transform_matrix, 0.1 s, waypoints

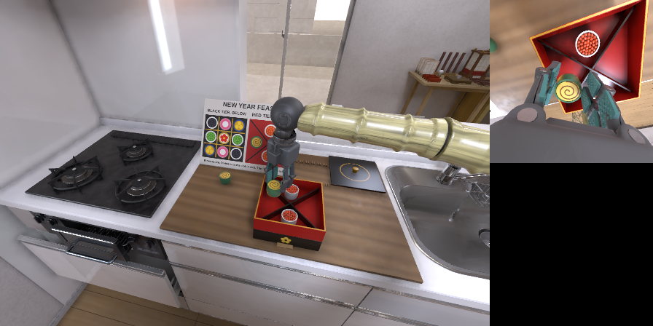R 668 -32 176, 0 0 -100, -63 -78 0, 49. Base. Camera 136 11 653, 78 10 -61, 13 -99 0
matrix: 0.776 -0.630 0.004 0.668 -0.630 -0.776 0.000 -0.032 0.004 -0.002 -1.000 0.176; gripper: 0.049
base: 0.000 0.000 0.000

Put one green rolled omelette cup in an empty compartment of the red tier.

matrix: 0.760 -0.650 0.004 0.668 -0.650 -0.760 0.000 -0.032 0.003 -0.002 -1.000 0.170; gripper: 0.048
